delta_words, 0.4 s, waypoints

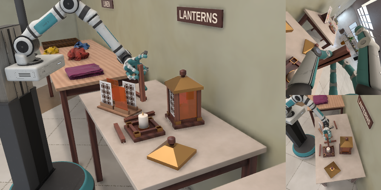R -44 413 1376, 36 15 -92, -93 -1 -36, 20, tips 0 -18 145, 89 -29 145, 11 14 146, -11 14 146, -89 -29 145. Base. Camera 730, -3 36 93, 100 7 0

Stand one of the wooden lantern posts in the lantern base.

R right 57 down 80 near 42 cw 1 close 15t500521486i500500500m500486494r501485493l500500500 B500500500
